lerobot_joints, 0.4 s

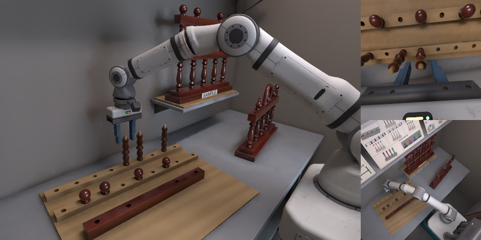R joints -21 53 65 0 62 28, 704 243 134, 0 0 -100, 13 99 0, 44. Torso joints 507. Base. Camera 94 684 494, 59 -72 -36, -76 -65 6
{"j1.pos": -20.7, "j2.pos": 53.1, "j3.pos": 64.8, "j4.pos": 0.1, "j5.pos": 62.0, "j6.pos": 27.9, "grip.pos": 40, "t1.pos": 507.2, "forward.pos": 0.0, "left.pos": 0.0, "turn_left.pos": 0.0}

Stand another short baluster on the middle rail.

{"j1.pos": -20.7, "j2.pos": 55.0, "j3.pos": 65.8, "j4.pos": 0.1, "j5.pos": 58.9, "j6.pos": 27.9, "grip.pos": 40, "t1.pos": 507.3, "forward.pos": 0.0, "left.pos": 0.0, "turn_left.pos": 0.0}
